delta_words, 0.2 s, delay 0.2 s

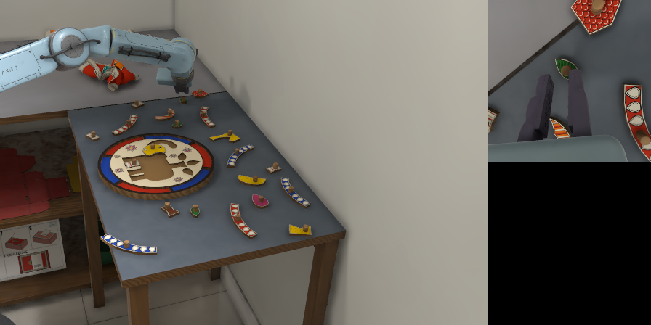R -138 782 1663, 3 82 57, 100 1 -6, 18. Base. Camera 831, 3 53 85, 100 -6 0

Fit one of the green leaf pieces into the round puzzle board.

R right 1 down 2 away 1 tipaway 0
